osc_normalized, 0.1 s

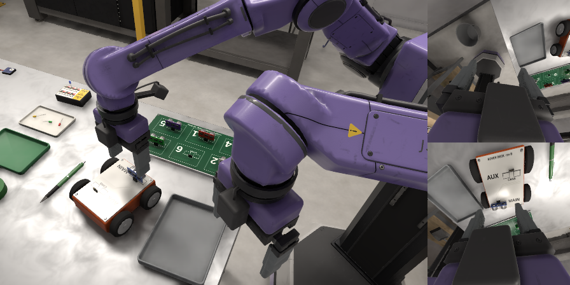R 599 -373 131, 0 0 -100, 31 -95 0, 70. L 552 -72 236, 0 0 -100, 0 -100 0, 94. Camera 732 68 639, -43 -55 -72, -82 57 6

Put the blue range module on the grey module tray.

[-0.002, -0.002, -0.064, 0.000, 0.000, 0.000, -0.38, 0.000, 0.000, 0.000, 0.000, 0.000, 0.000, -1.00]
